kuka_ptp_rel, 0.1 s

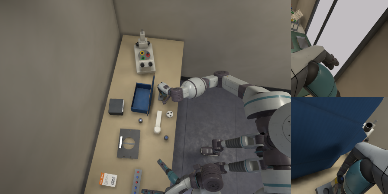R joints 31 44 -13 120 5 -105 76, 614 -448 93, 6 -7 -100, 51 -85 9, 7, tips 21 38 153, 24 77 155, 9 54 84. L joints 83 35 -29 133 20 -115 120, 690 180 578, 78 -42 -47, -47 -88 1, 119, tips 21 14 152, 30 -130 154, 6 -130 154. Torso joints 493. Base. Camera 709 176 1518, 2 -38 -92, -100 -2 -2

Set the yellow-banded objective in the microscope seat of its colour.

R: PTP_REL {A1 -0.31, A2 1.68, A3 0.27, A4 1.27, A5 -2.17, A6 0.00, A7 0.34}
R: GRIP(0.0)
R: SET_middle({middle_x 0.0, middle_y -0.1, middle_z -1.2})
L: PTP_REL {A1 0.12, A2 -0.03, A3 0.01, A4 -0.04, A5 0.02, A6 -0.03, A7 -0.03}
